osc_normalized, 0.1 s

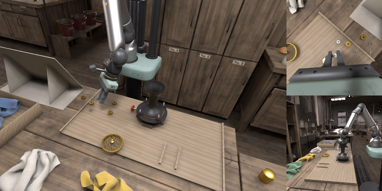R 492 83 81, 32 -28 -90, -66 -75 0, 15. Camera 1011 462 610, -74 -24 -62, -36 93 6

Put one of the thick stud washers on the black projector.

[-0.046, 0.038, 0.105, 0.000, 0.000, 0.000, 0.99]
